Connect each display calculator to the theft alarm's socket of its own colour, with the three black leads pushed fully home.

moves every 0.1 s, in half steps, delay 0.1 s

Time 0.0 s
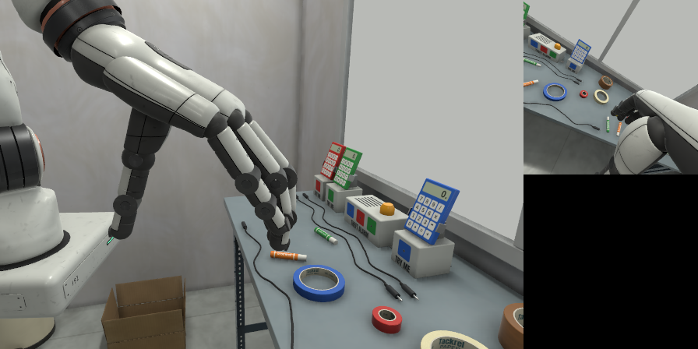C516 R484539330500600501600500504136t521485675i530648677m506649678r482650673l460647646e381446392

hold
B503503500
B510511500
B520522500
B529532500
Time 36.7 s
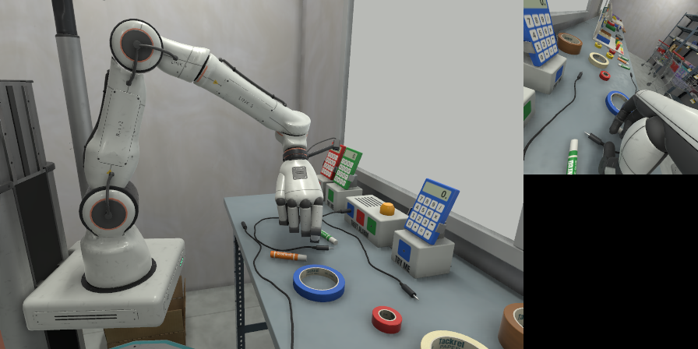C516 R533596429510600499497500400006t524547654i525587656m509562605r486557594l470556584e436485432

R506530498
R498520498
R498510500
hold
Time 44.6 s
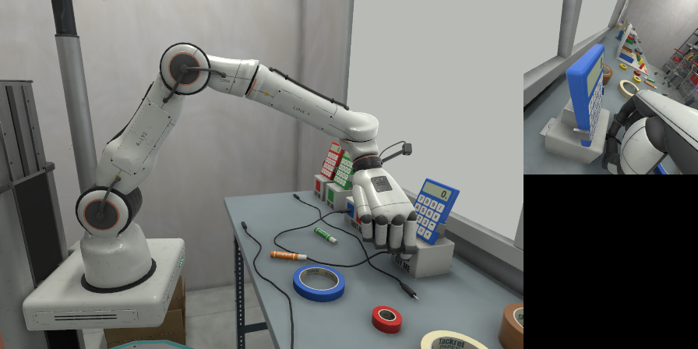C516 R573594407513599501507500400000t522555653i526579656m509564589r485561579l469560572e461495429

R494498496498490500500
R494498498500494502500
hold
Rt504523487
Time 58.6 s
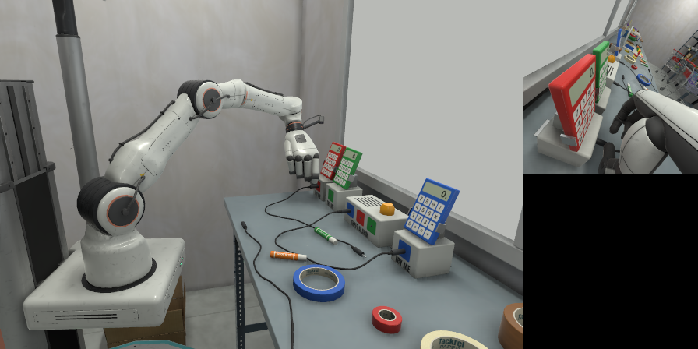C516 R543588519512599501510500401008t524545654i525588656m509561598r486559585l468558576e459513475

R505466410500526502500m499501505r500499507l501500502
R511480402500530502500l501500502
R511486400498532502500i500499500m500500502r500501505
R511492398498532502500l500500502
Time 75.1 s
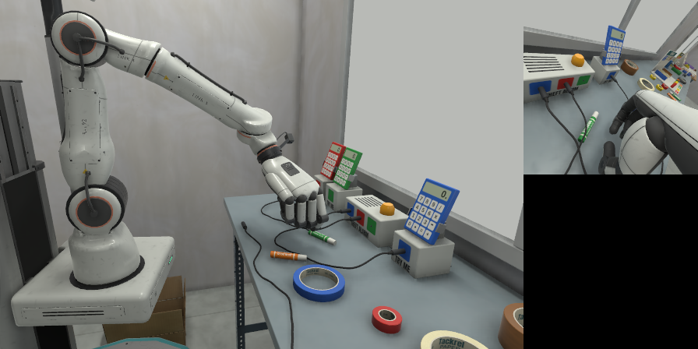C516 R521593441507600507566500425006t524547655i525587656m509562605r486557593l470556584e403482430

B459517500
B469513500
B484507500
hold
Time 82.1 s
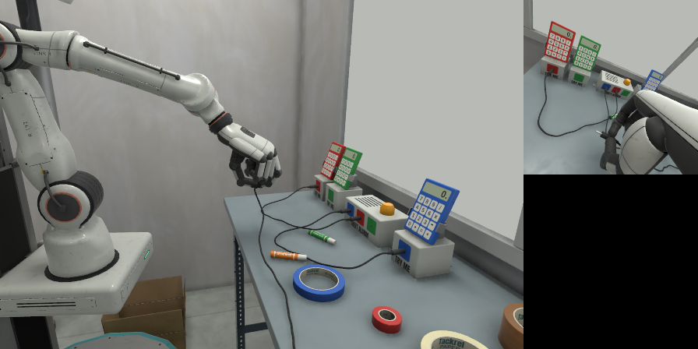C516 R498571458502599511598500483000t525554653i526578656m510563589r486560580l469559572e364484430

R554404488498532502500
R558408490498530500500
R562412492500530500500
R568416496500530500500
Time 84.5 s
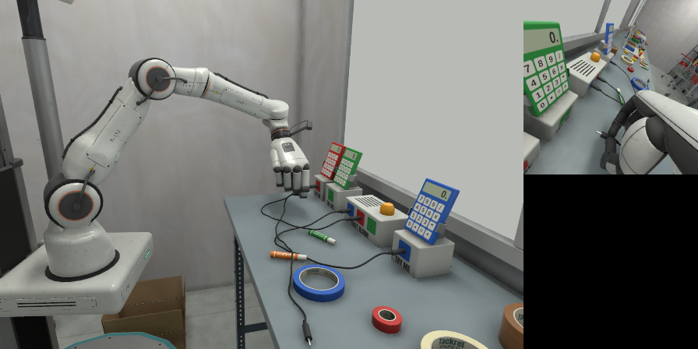C516 R531591492511599502519500402000t525554653i526578656m510564589r485561579l469559572e430500466

R516504499500502500500
R532508503
R548510506500502498500
R556510508
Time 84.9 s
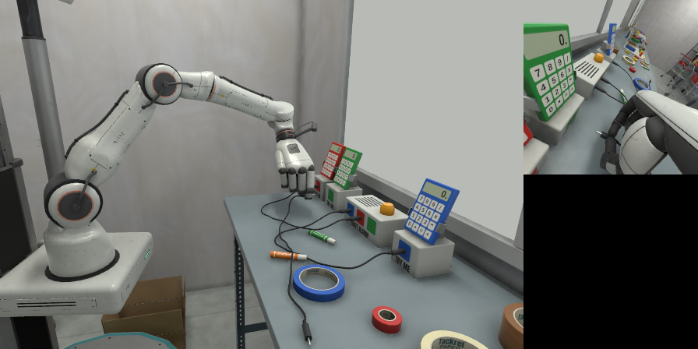C516 R536593493511599502518500402000t525554653i526578656m510564589r485561579l469559572e434503467

R554506508
R542500507
R524498505
R514496504
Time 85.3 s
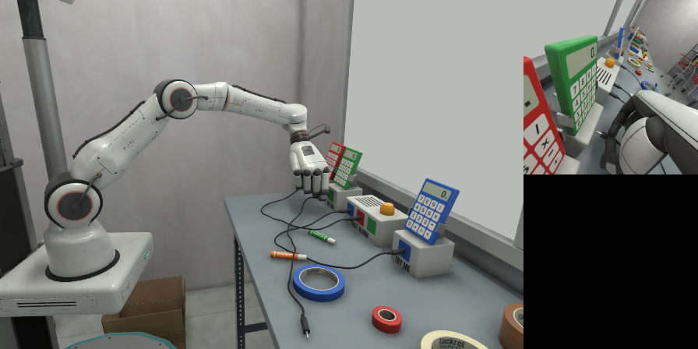C516 R547595495511599502517500402000t525554653i526578656m510564589r485561579l469559572e442513471

R510498502
R506498500
hold
hold
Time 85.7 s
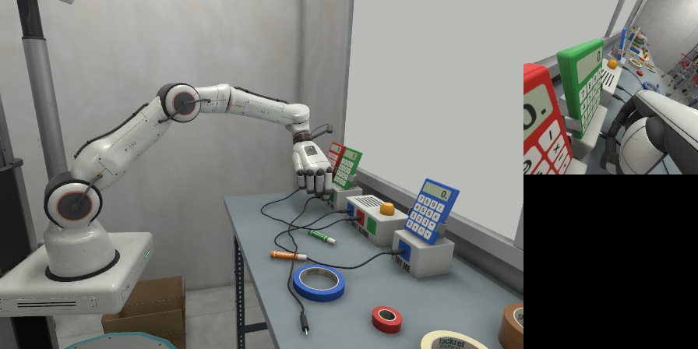C516 R549595496511599502517500402000t525554653i526578656m510564589r485561579l469559572e444515472

hold
R504496500500504500500
R508496500500506500500
R512498500500506500500
R510498500500508500500
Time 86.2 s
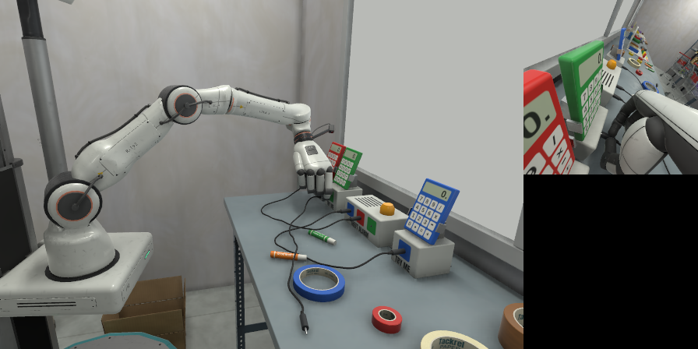C516 R550595496511599502514500401000t524554653i526579656m510564589r485561579l469559572e446518473

R512496500500508500500
R514496500500508500500t505522488i505477485
R514496500500506500500
R512496500500506498500
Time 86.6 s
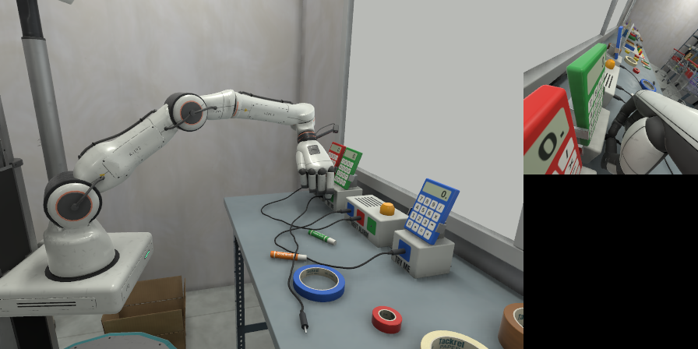C516 R552594497511599501509500400000t523554653i526579656m510564589r485561579l469559572e449522474

hold
R508496498500500500500
hold
hold
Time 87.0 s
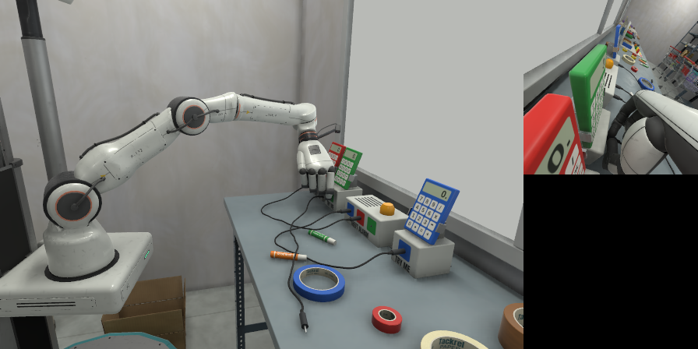C516 R552594497512599501506500400000t521555653i526579656m510564589r485561579l469559572e450524474

R504498496500492500500
R500498496500486500500
R496500496500486500500
R496500496500490500500
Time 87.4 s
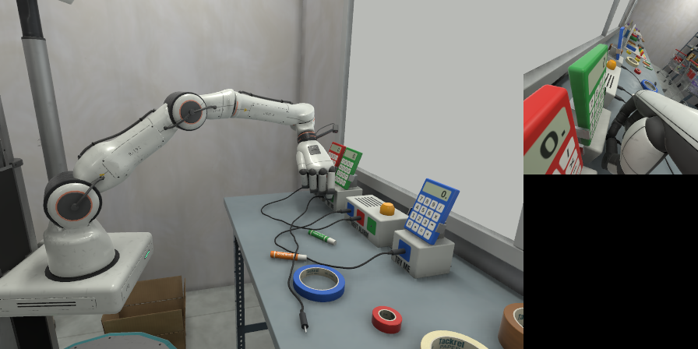C516 R552594497512599502513500401000t523555653i526578656m510564589r485561579l469559572e448521473

R496500496
R496500498500498502500
R498500498t504522487i505478486
hold
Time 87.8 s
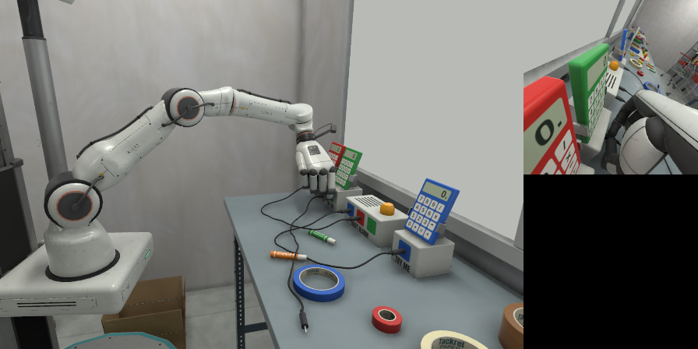C516 R552595496511599502516500401000t524554653i526578656m510564589r485561579l469559572e447518473

hold
R496500498
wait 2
Rt502512495i503488494
R498500498t499500500i500499500
Rt500499500i500501500
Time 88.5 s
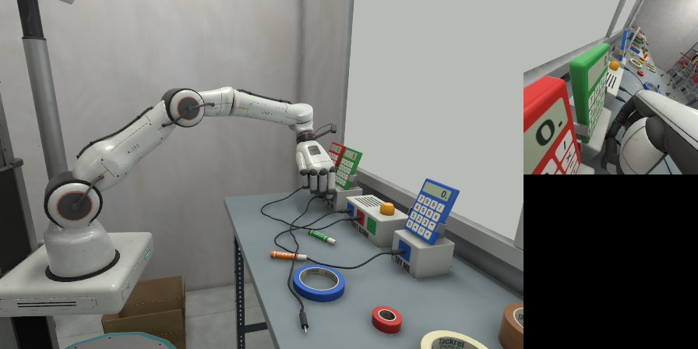C516 R552595496511599502516500401000t523554653i526578656m510564589r485561579l469559572e447518473

Rt500498500i499501500
Rt500498499i499502499
R498498498t500498500i499502500
R494488496t501495500i499506500m500499506r500498505l501498505
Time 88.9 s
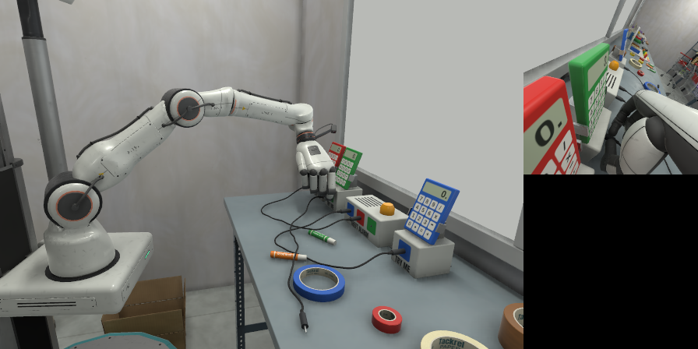C516 R552595496511599502516500401000t523551653i526581656m510564589r485561579l469559572e447518473

R488472492500502500500t501495501i499507500m499499508l500498504
R477458475500508498500t501497501i500504500m499499508r500497510l501497508
R470456451500518500500i500501501m499500508r500499506l500499505
R470470429500526500500m500500503r500500505l501500505
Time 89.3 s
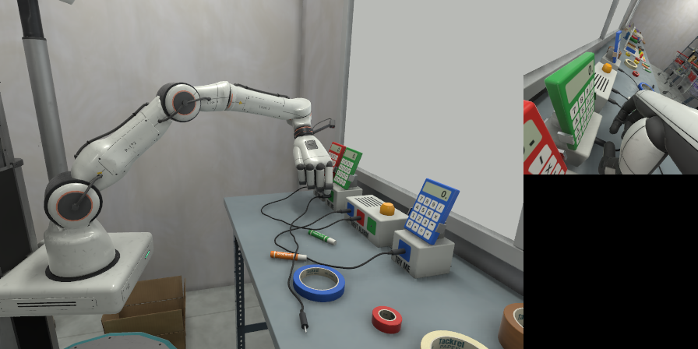C516 R547587491512599501509500400007t524547654i525587656m509562599r486558588l469556580e443513469

R471488417500534502500m500500503r500500503l501500502
R473500411500536502500m500500503r500500503l501500502
R475504409498536502500l501500502
R475506411498536502500m500500503r500499502l500500502
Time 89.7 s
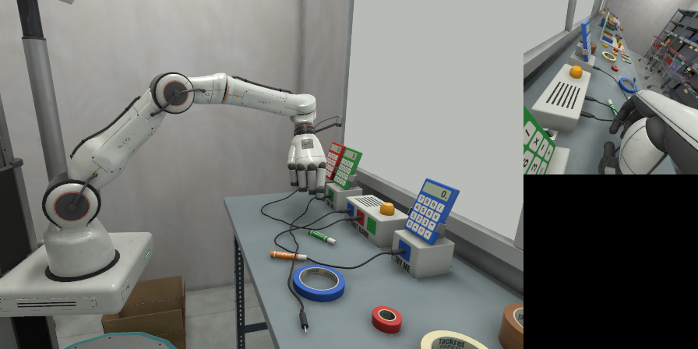C516 R542586475512599499487501401006t524547654i525587657m509562602r486558592l469556582e442509464

R477506411500536502500m500500503r500499502
R477506411500536502500l501499501
R477506409498538502500
R477506411498536502500
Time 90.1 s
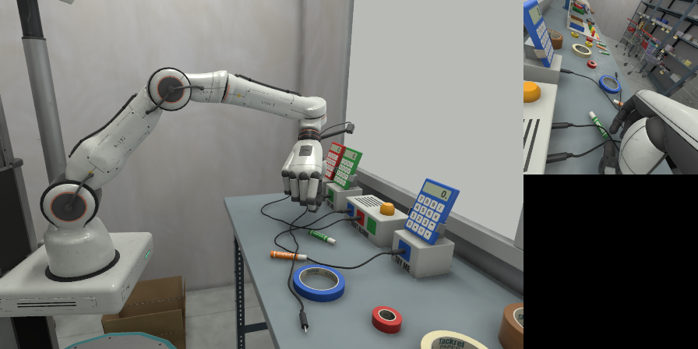C516 R537588453511599496457501410006t524547654i525587657m509562605r486557594l470555584e443506454

R477506411500536502500
R475506411500538502500
R477506411498536502500
R477506411498536500500
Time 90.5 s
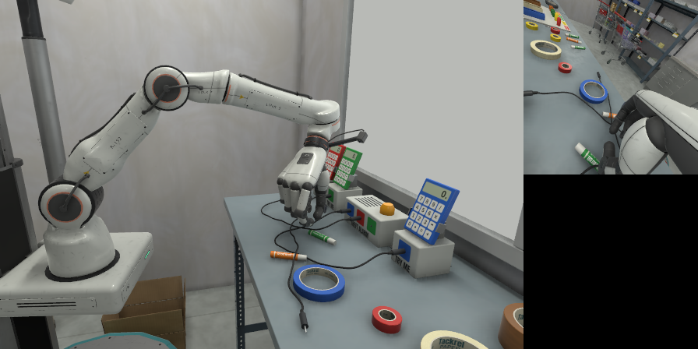C516 R532589436509599494436501423006t524547654i525587657m509562605r486557594l470555584e444505448

R477506413500536500500
R475506413500536502500
R475508411500536502500
R477506411500536500500
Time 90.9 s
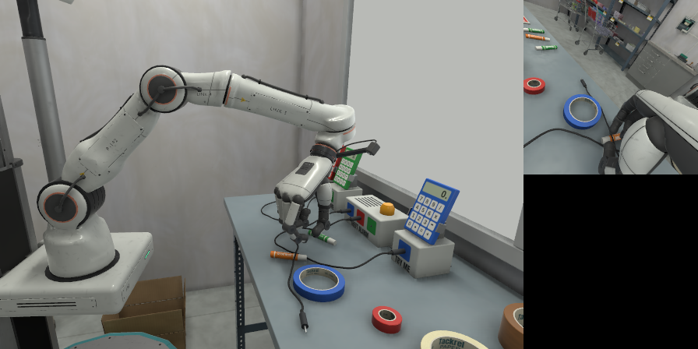C516 R527591414506599492416501446006t524547654i525587657m509562605r486557594l470555584e447506437

R477504411498536500500
R477504413498534502500
R477508413500534502500
R477508413500536500500
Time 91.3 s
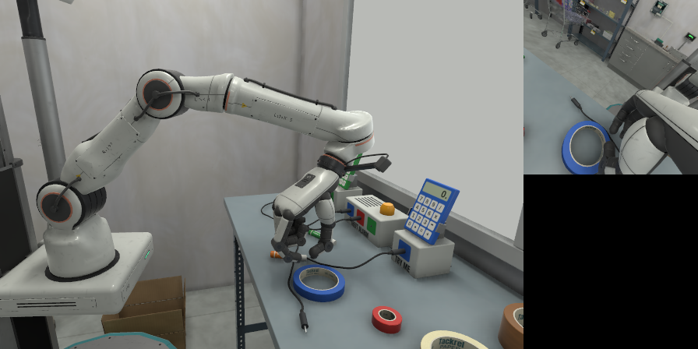C516 R522593395503599490404500470006t524547654i525587657m509562605r486557594l470555584e449509427

R475506413500536500500
R477504419500532500500
R482504429500528500500
R486504450498520500500
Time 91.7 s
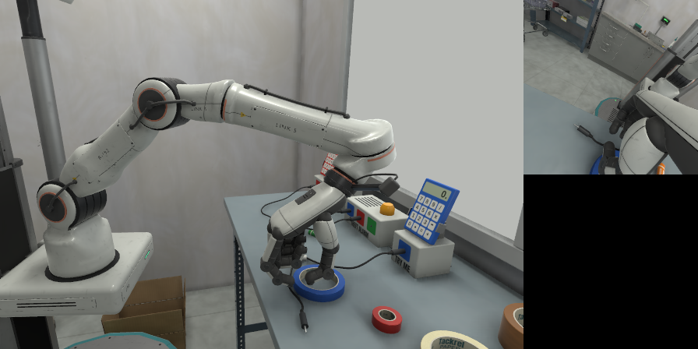C516 R518594379501600490400500493006t524547654i525587657m509562605r486557594l470555584e451512419

R489502468498512500500
R494498486
hold
hold
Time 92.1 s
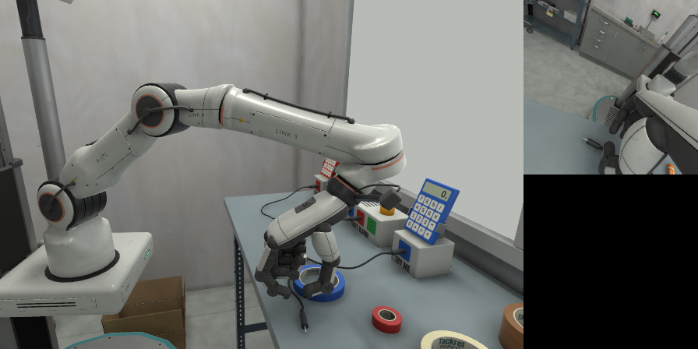C516 R516595372500599490400500501006t524547654i525587657m509562605r486557594l470555584e452515414

hold
R498498500500502500500
hold
R500502496
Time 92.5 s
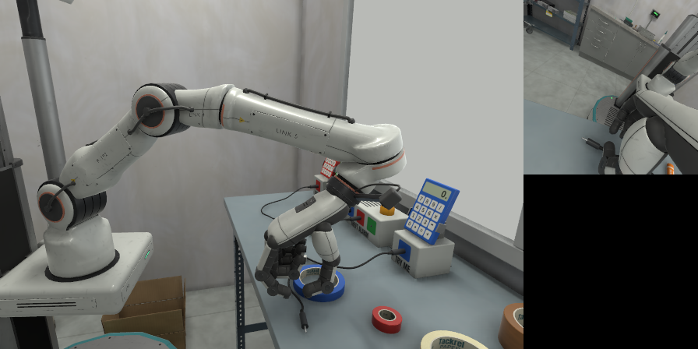C516 R516594372500599490400500502006t524547654i525587657m509562605r486557594l470555584e452515414

R502508492
R506520488
R507532484
R507534484
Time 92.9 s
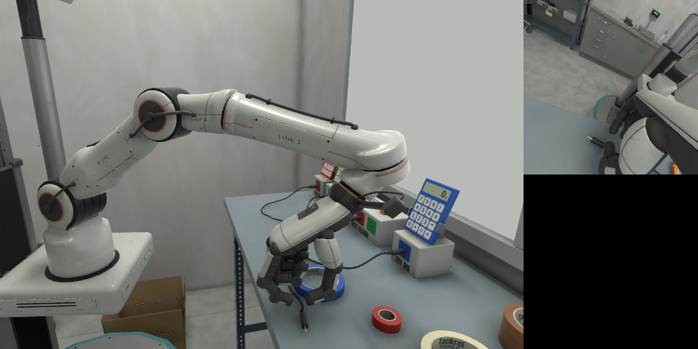C516 R517598370500599490400500502006t524547654i525587657m509562605r486557594l470555584e453517413

R504526492
R500518498
R498512500
R498506500500502500500
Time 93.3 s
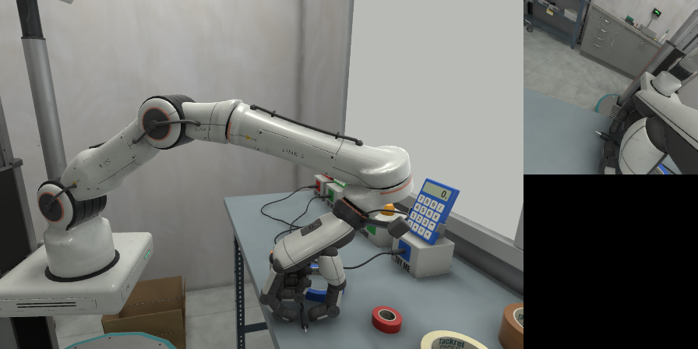C516 R518604368500599490400500502006t524547654i525587657m509562605r486557594l470555584e455521411

hold
hold
R498504500t500502500i500498500
Rt500504500i500496500
hold
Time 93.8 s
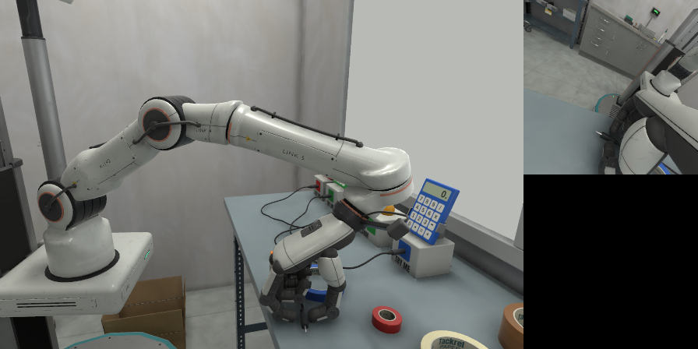C516 R518604368499599490400500503005t524548654i525586656m509562605r486557594l470555584e456521411

R498504502t500503501i500496501
Rt500502501i500496501
Rt500502501
Rt500503501i500499501
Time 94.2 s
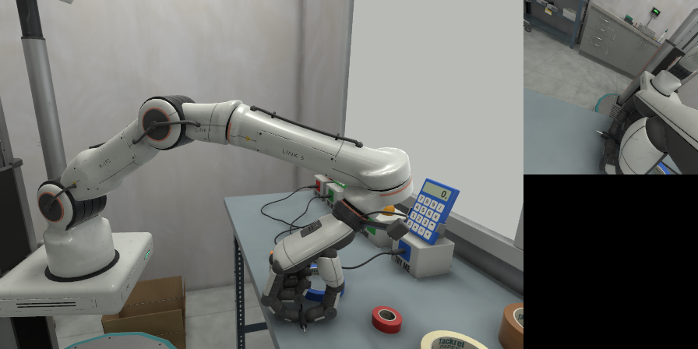C516 R518604368500599490400500503000t525551654i526582656m509562605r486557594l470555584e455521411

R498506500t500503498i500496498m500500499r500500499
Rt501512493i502487493m500500496r500501496l500501497
R498504500500498500500t503520488i505479487m500499495r500500496l501500496
R500488504500494500500t503522488i504478487m500500495r500500496l501501496
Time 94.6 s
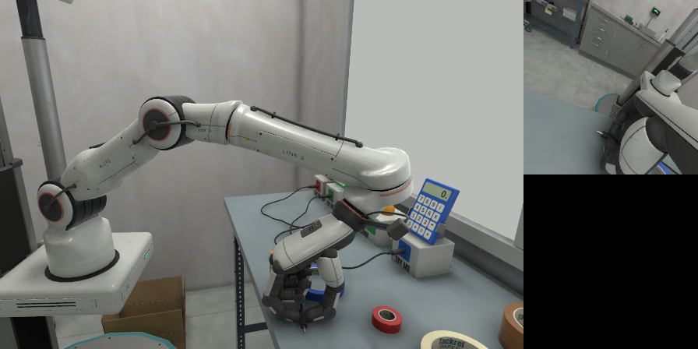C516 R518604368499599490400500503000t525553653i526580655m509562604r486557593l470556584e456521411

R502470510500488500500t503522489m500500495r500500496l501501496
R505446518500480498500i504479487m500500496r500500496
R505428524500472500500t503522488i503478487m500500496r500501496l500501497
R507414526498466500500m500500496r500501496l500501497
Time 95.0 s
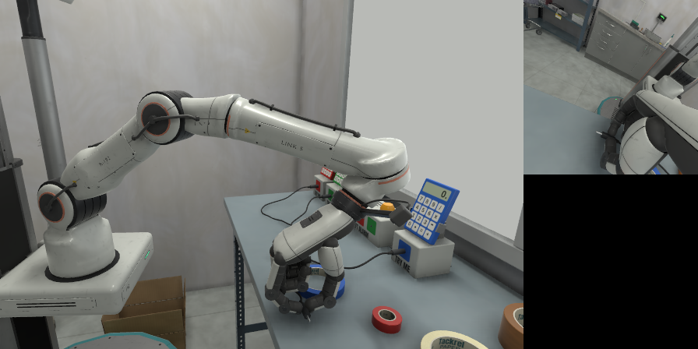C516 R519596371501599490400501491000t525555653i528579655m509562597r486557587l470557578e452515415

R509410530498464500500
R509410530498464500500m500500496r500501496l500501497
R509414532500464502500
R511418536500464502500m500501497r499501497l500501497
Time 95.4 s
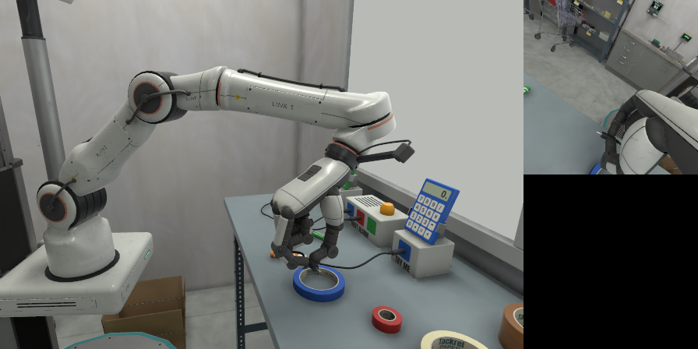C516 R522579376504599490406501467000t524554653i527579656m509562593r486558583l469558575e448508421

R513422538498462500500
R515430543498464500500t504522488m500502498r499502498
R518438547500464500500
R520450555500462500500
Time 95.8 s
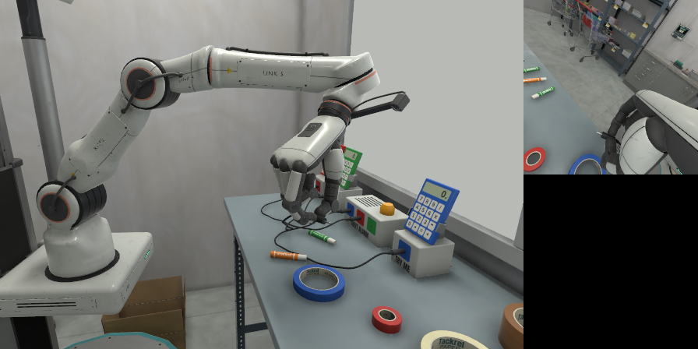C516 R526560387506599492421500438000t524554653i527579656m509564590r485560580l469559572e441501429

R522460561498464498500
R528476571500464498500
R531492577500462500500
R529510577500462498500
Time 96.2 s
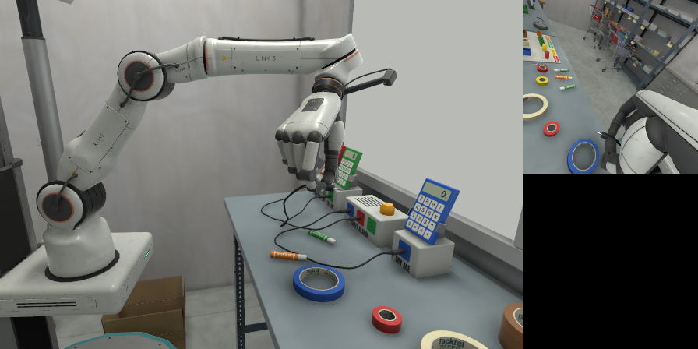C516 R531553399508599493439500421000t524554653i527579656m509564589r485560579l469559572e438499434

R527526573500462498500
R524540563500464498500
R524550557502464498500
R520560551502462498500
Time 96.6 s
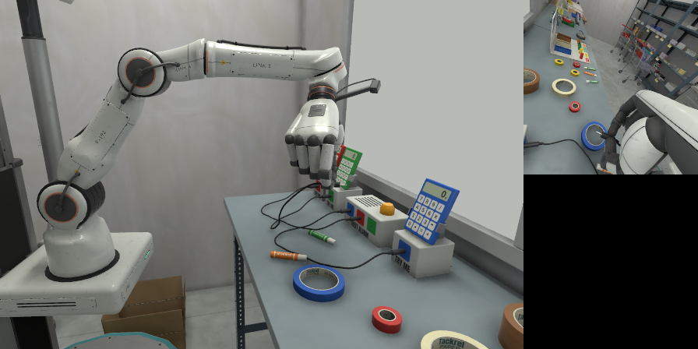C516 R537559415509599495464499407000t524554653i527579656m509564589r485560579l469559572e435497440

R518568545502462498500
R515574541502464496500
R513580538502464496500
R511578534502466498500
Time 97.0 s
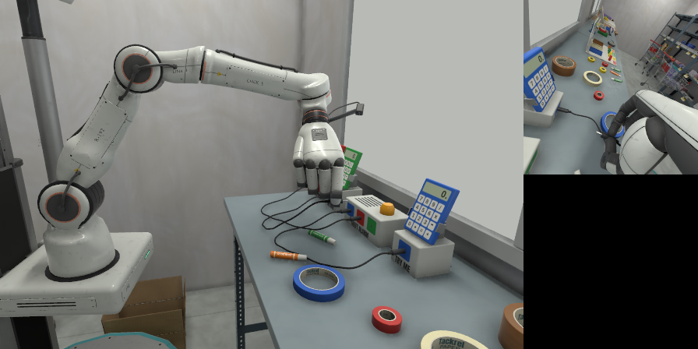C516 R542574426510599498492499400000t524554653i527579656m509564589r485560579l469559572e432495443

R511570530502468498500
R509552522502476498500
R502532512502486496500
R500514502
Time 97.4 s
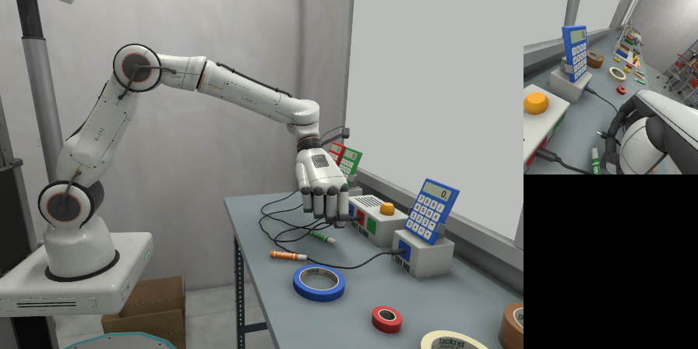C516 R545590433510599502517500401000t524554653i527579656m509564589r485560579l469559572e430494444

R498504498500498498500t505522488i504478486r500501500
hold
hold
hold
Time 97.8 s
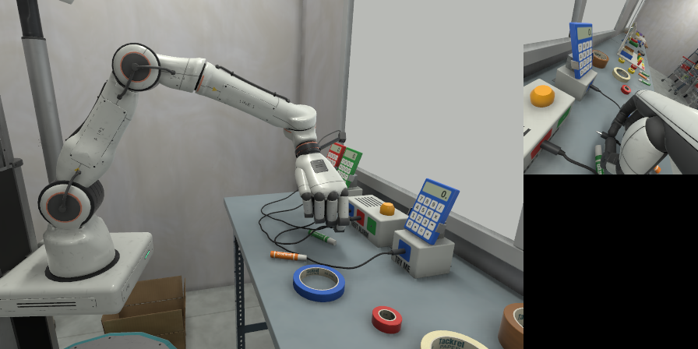C516 R545591433511599502519499402000t525554653i526578656m509564589r486561580l469559572e430494444

hold
hold
R498496498
hold
hold
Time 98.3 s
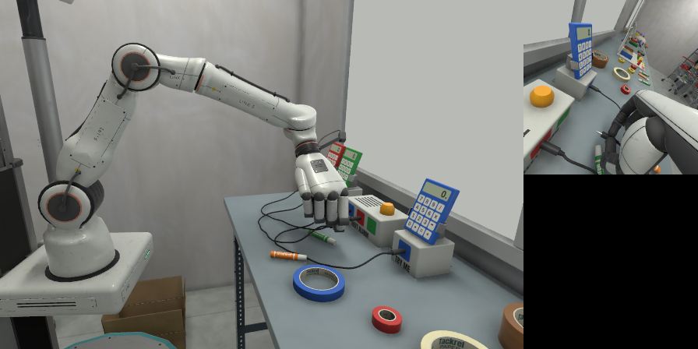C516 R545591433512599502519500402000t525554653i526578656m509564589r486561580l469559572e430494444

hold
R510504502
R524508505
R542512511
R554512512
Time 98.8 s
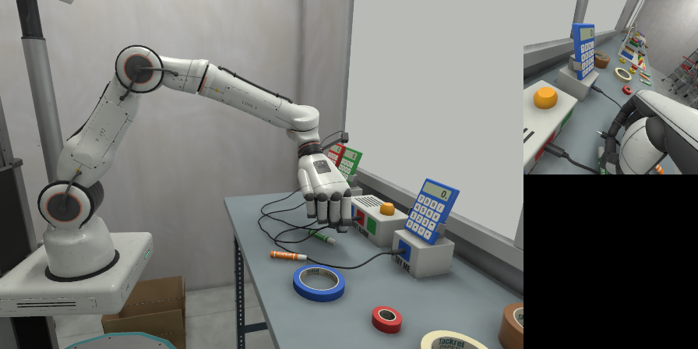C516 R547592434511599502519500402000t525554653i526578656m509564589r486561580l469559572e433496444

R554510512502502500500
R548504510
R534498507
R520498505
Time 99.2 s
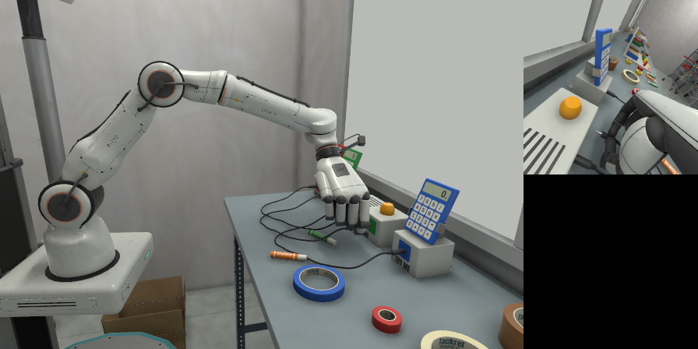C516 R560594437510599502518500402000t525554653i526578656m509564589r486561580l469559572e445505447

R512496504
R508498502
R504496500
hold
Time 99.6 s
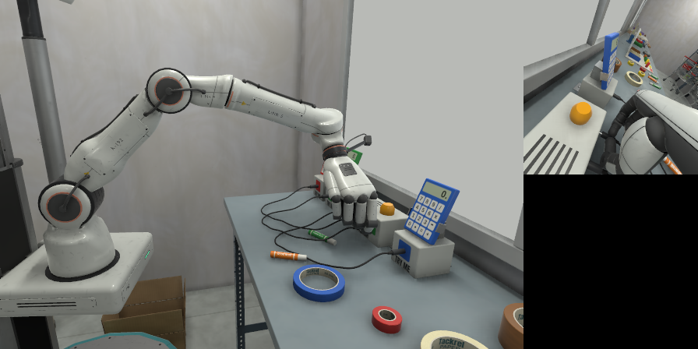C516 R563594438511599502518500402000t525554653i526578656m509564589r486561580l469559572e446507447

hold
R504498500500502500500
R506498502500504500500
R508498504500506498500
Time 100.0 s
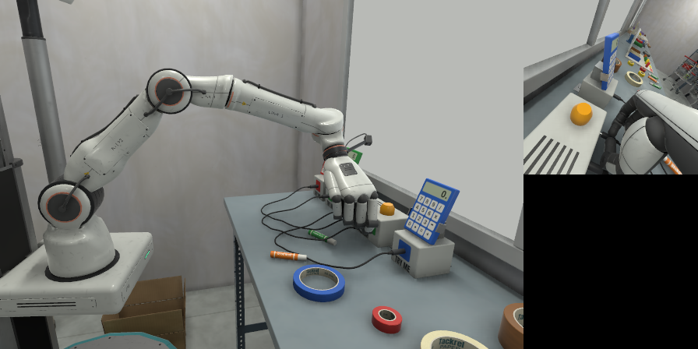C516 R563594438511599502517500402000t525554653i526579656m509564589r486561580l469559572e447507447

R510498504500508498500
R512496504500508500500
R512496506500508500500
R512496506500506500500
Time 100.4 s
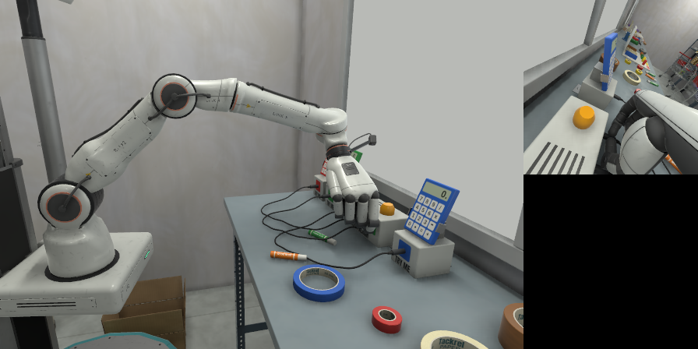C516 R565594438511599502512500401000t524554653i526579656m509564589r486561580l469559572e449510448

R510496504500504500500
R510496504
Rt505522487
hold
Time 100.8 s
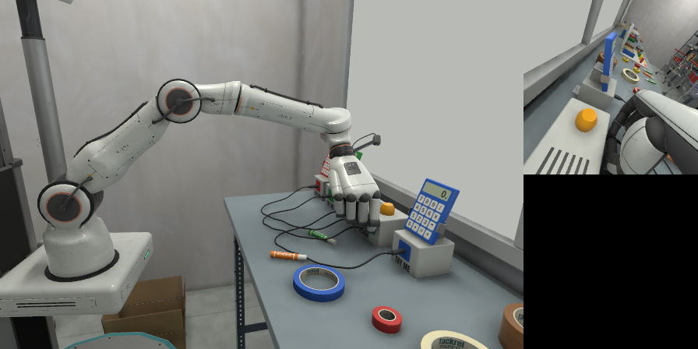C516 R566594439511599502508501400000t522555653i526579656m509564589r486561580l469559572e452513449

R508496504498500500500
hold
R506496504500500500500
hold
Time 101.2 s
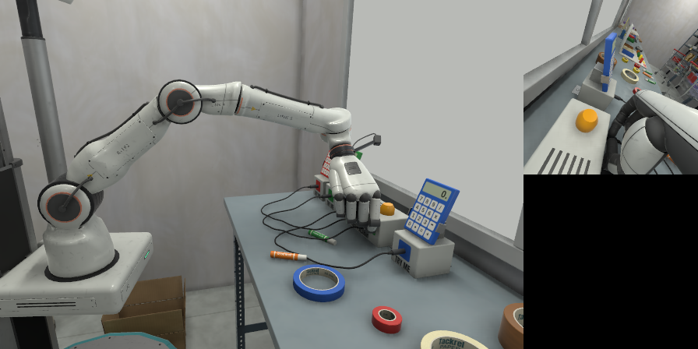C516 R566594439512599501507501400000t522555653i526579656m509564589r486561580l469559572e452513449

R506496502500498500500
R502496500498492500500
R498498498498486500500
R496498498500486500500
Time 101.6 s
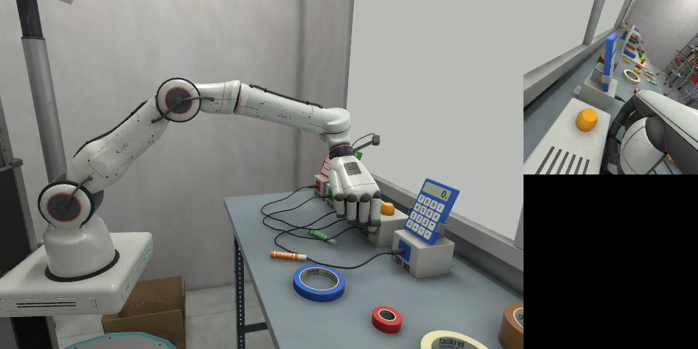C516 R566594439512599501511500401000t522555653i526579656m509564589r486561580l469559572e451512449

R494498498500490500500
R494498498500494500500
hold
hold
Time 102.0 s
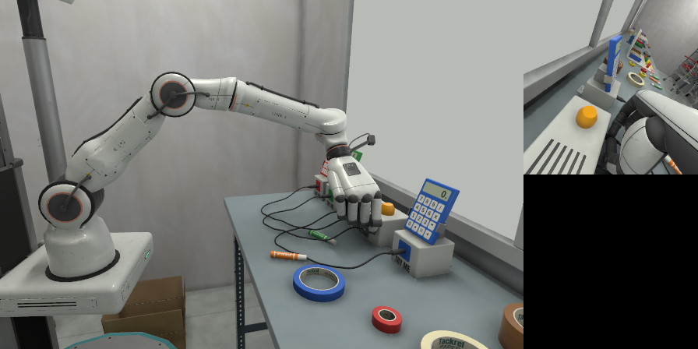C516 R566594438512599502518500402000t524555653i526579656m509564589r486561580l469559572e448509448

R498500498t503517491i504483490
R500498498t501506497i501494497
Rt500499500i500501500
Rt500499500
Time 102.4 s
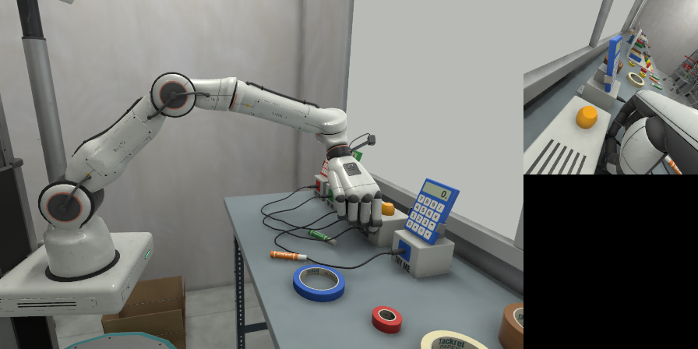C516 R566594438512599502517500402000t523553654i526579656m509564589r486561580l469559572e448509448

R498500500t500498500i500502500
R498498500i500502500
R494488498t500494500i499506500m500499502r500499502l500499502
R486474496t501487502i498512500m500499508r500498506
R468454491t501489501i499510500m500497511r500498505l501497507
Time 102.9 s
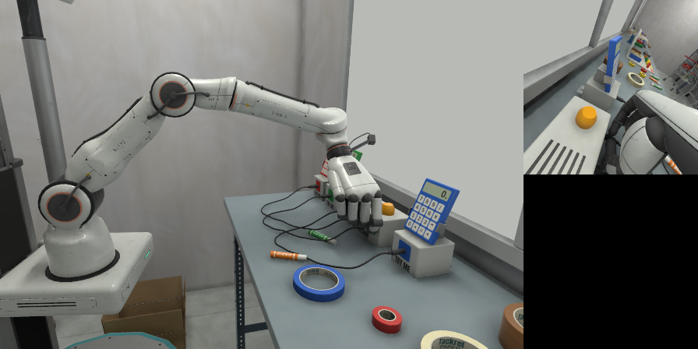C516 R566594438511599502517500402001t523551654i526583656m509564589r486561580l469559572e448509448

R447442486t501494500m500498511r500498509l501498504
R425444481t500499500i500501500m500500508l502497505
R411452479r500499507l501498504
R405460477m500501503r500500503
